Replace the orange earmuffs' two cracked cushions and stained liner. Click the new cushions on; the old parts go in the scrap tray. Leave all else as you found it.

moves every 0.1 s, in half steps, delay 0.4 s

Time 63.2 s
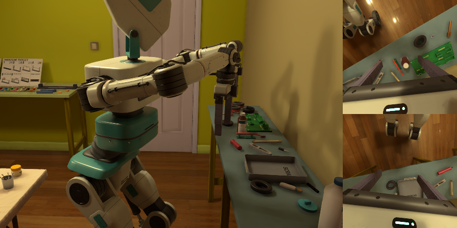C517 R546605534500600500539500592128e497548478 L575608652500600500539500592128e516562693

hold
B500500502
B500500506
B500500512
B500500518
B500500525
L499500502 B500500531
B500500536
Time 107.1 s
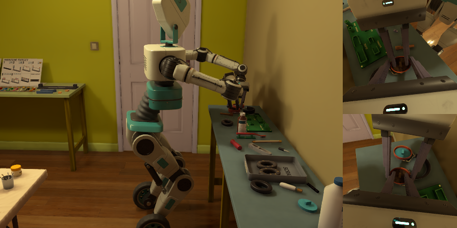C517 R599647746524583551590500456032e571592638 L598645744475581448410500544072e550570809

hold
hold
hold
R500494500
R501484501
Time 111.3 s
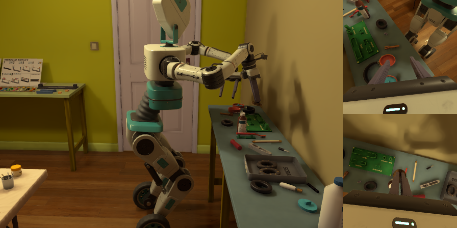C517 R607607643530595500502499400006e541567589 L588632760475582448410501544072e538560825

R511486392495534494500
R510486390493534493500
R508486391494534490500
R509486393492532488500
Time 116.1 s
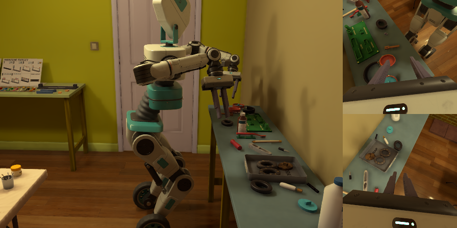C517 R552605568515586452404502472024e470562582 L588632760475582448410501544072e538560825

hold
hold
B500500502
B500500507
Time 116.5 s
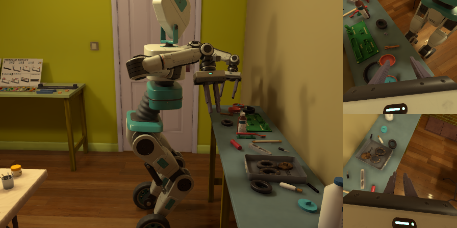C517 R543600570512587452403501477024e463557586 L588632760475582448410501544072e538560825

B499500514
B499500521
R501500502 B499500528
B498500536
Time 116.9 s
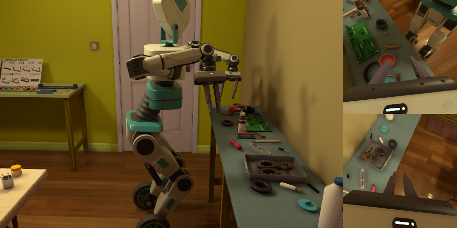C517 R543600570512587452403501477024e463557586 L588632760475582448410501543072e538560825

L500500503 B498500543
R500498500 B498500549
B497500554
B497500559
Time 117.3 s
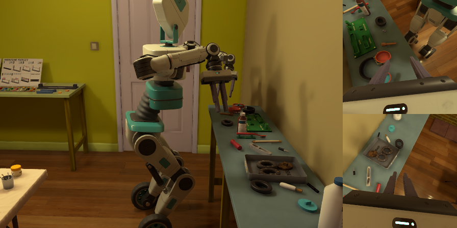C517 R553600576516587453405501470024e470557586 L584632768479582446407501537072e530560829

B497500564
R501500502 B497500569
B496499573
L498500501 B496499576
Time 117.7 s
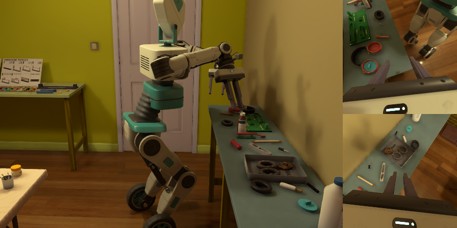C517 R572600589523587456410501455024e488557586 L572632784488582444402501522072e512560835

B496500579
B496500581
B496500582
B496500583
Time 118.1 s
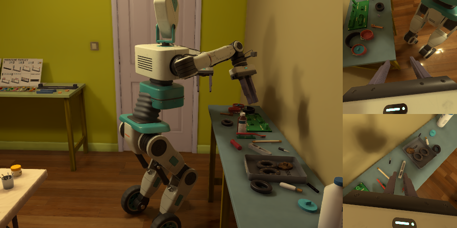C517 R595600612531587462422501437024e513557590 L553632802500582442400501501072e484560839

B496500583
B496499582
R500500500 B496499581
B496500579
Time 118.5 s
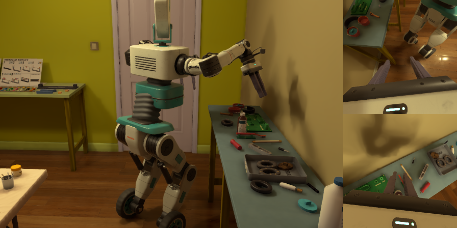C517 R615600643540587471440501420024e540557602 L527632817515582444403501476072e450560836

B497500577
B497500573
B497500569
B497500565
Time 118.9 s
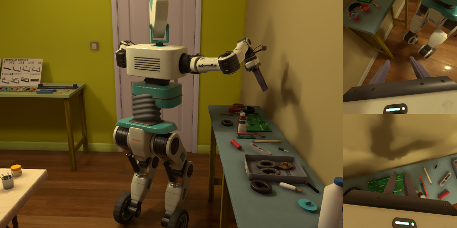C517 R626600679546587482462501408024e564556621 L497632826528582450412501452072e418560825

B497499560
L502500501 B497499555
R501500498 B497500549
B498500542
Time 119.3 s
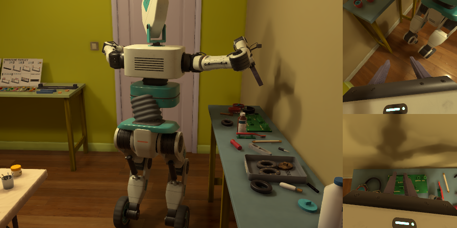C517 R628600712549587492483501401024e581556642 L470632827538582457425501434072e393560808

B499500536
R501502498 B499500529
B499500522
L501500498 B499500515
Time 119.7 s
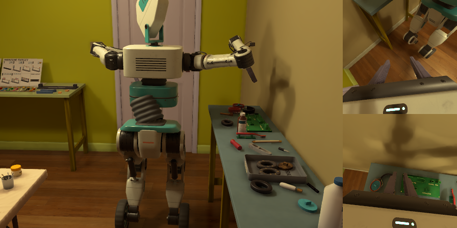C517 R625600736549587500499501400024e590556660 L451632824545582464436501423072e377560792

R501500498 L503500500 B499500507
B498500498
B493500486
R500500500 B485501473
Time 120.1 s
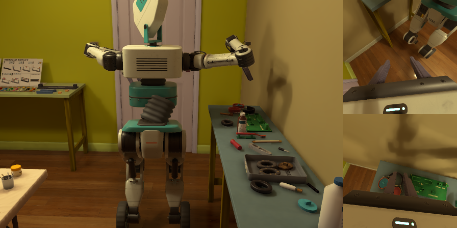C517 R622600748549587505507501400024e593557670 L441632821548582468443501418072e369560782

R501500496 L501498498 B477501461
B471501450
L503498500 B466502440
L503500499 B462502433
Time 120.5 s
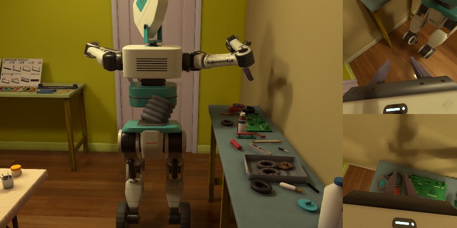C517 R623600743549587503505501400024e593557668 L444632820547582466441500419072e370560782

R499498497500502500500 B459503428
B458503426
L500500500 B458503425
B460503428
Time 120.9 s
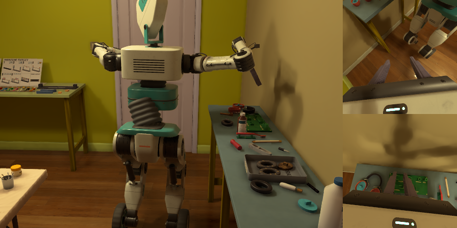C517 R626600704549587496489501401024e585557639 L462632810541582459429500430072e382560784

B462502433
B466502440
B471502449
R500500502 B478501460
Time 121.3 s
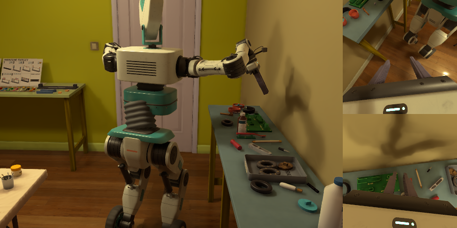C517 R619600650547587484466501406024e566557597 L484632791530582451415500448072e400561784

R500500504 L498500502500500500500 B485500472
B492500485
R502500504 L498502504
L498502504
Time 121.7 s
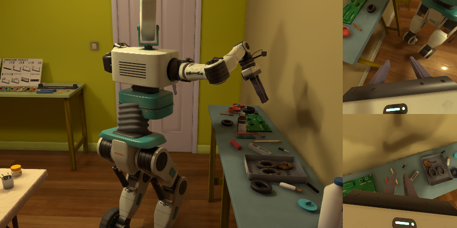C517 R606600611543587477451501413024e542557566 L497632773521582447407500463072e414560781

hold
hold
R500500498500498500500
hold
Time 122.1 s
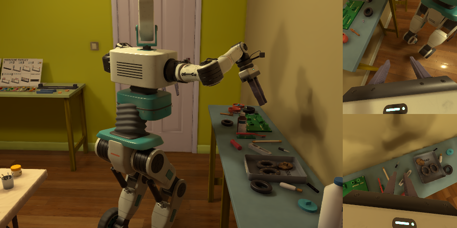C517 R603600604542587475447501415024e535557558 L500632769519582446406500467072e418560779

hold
hold
E492500
E471500
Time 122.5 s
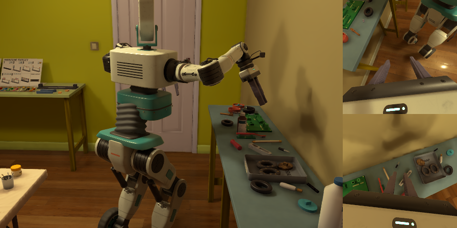C517 R603600604542587475448501415024e535556558 L500632769519582446406500467072e418560780

E439500
E405500
E379500
E364500
E365500
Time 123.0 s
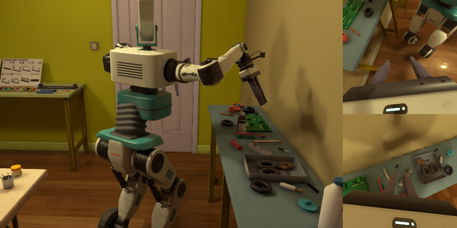C517 R603600604542587475448501415024e535557558 L500632769519582446406500467072e418560780

E379500
E406500
E442500
hold
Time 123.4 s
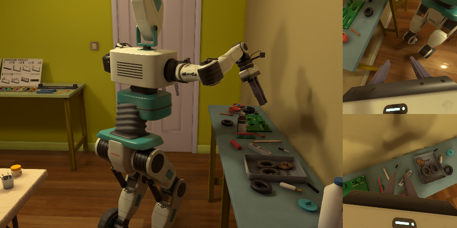C517 R603600604542587475448501415024e535557558 L500632769519582446406500467072e418560780

hold
hold
hold
hold
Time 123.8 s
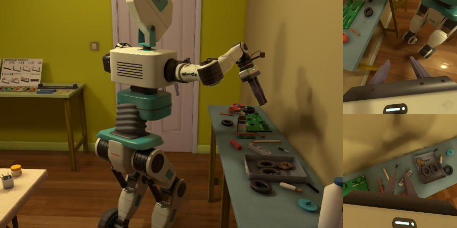C517 R603600604542587475448501415024e535557558 L500632769519582446406500467072e418560780

hold
R501506476500504500500
R501512448500510500500
R503518422500514503500
R503522407500518503500
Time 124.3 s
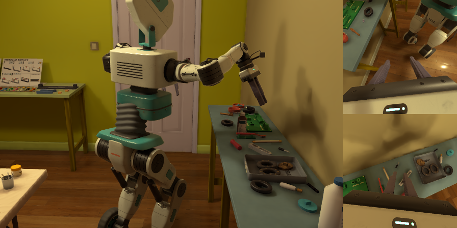C517 R603600604542587475448501415024e535557558 L500632769519582446406500467072e418560780

R504524398499520502500e446510489
R503524397500520500500e455516493
R504524398500518500500
R504522398497518500500
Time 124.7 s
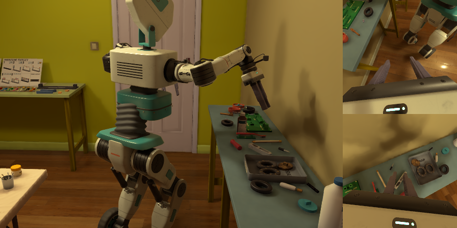C517 R603602594540587473443501418024e528557556 L500632769519582446406500467072e418560780

R503522397497520500500e475518496
R503524397497520500500e488544496
R504524398497520498500e495560496
R504524398497520498500e498548499 Le500498500
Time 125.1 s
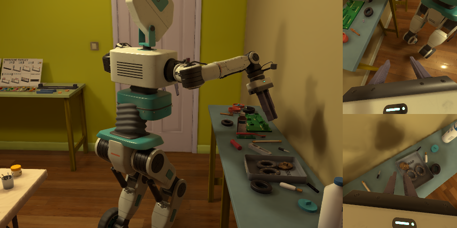C517 R604609569534588467430500429024e517559555 L500632769519582446406500467072e418560780

R504522398496520499500e500524500
R504522398496518499500e507510500
R504522398496518499500e507506500
R504522398495520496500e514508501
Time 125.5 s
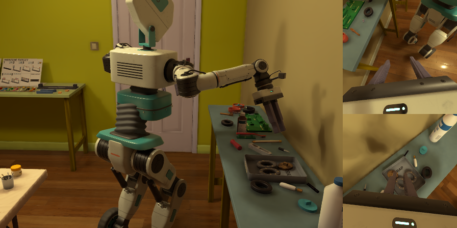C517 R605614546529587461420500440024e514567554 L500632769519582446406500467072e418561779

R506522399495520496500
R508524400495518496500
R508530400495518496500
R508536403495518496500
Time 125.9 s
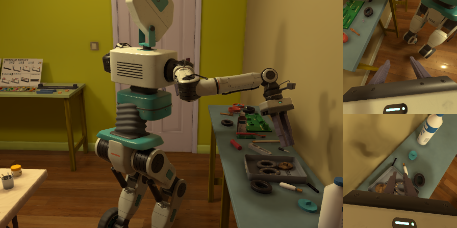C517 R606619523523586455412499452024e515571554 L500632769519582446406500467072e418561780

R507548415495516496500
R507558428495512496500e537532511
R506556452495508496500
R504546478
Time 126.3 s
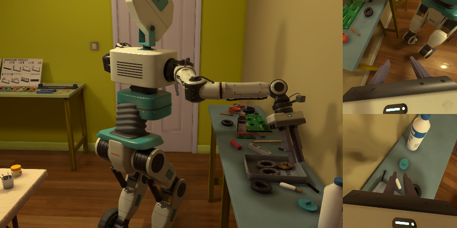C517 R606625504518585451407499464024e521572555 L500632769519582446406500467072e418560780

R504524495
R503506500498500499500
hold
hold
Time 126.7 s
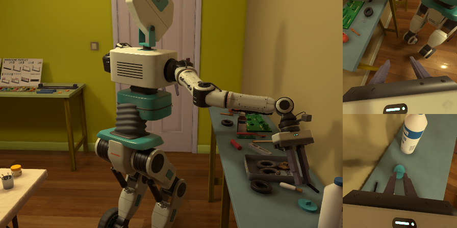C517 R607638487515583447404500473024e530578557 L500632769519582446406500467072e418560780

hold
hold
R502500501
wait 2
R503512492
R508526483500502500500
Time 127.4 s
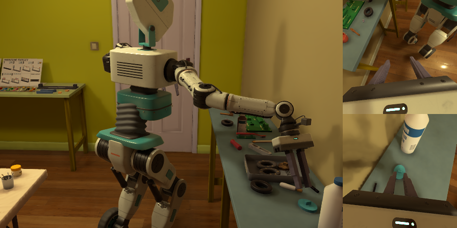C517 R608640487515583446404500473024e530579557 L500632769519582446406500467072e418560780

R508532479
R507528480
R505526484
R504524485
R503514490
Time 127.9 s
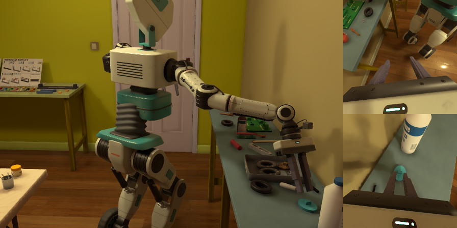C517 R609643485515583446403500474024e533580558 L500632769519582446406500467072e418560780

hold
hold
hold
R500500500500500500488
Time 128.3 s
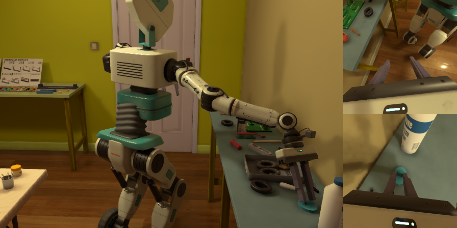C517 R610648481515583446403500474024e538583560 L500632769519582446406500467072e418560780

hold
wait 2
R500496500
R500474500
R499448504
